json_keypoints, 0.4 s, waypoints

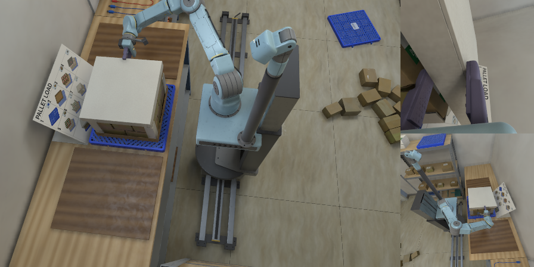R 560 -95 275, -1 100 -8, 5 8 100, 39. Base. Camera 108 722 1391, 4 -39 -92, -99 -12 0
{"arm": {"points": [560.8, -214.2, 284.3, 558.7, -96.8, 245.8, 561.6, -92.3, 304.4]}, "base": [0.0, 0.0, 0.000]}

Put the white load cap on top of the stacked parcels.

{"arm": {"points": [563.2, -214.9, 263.1, 560.3, -96.7, 231.2, 562.6, -93.6, 280.1]}, "base": [0.0, -0.6, 0.000]}
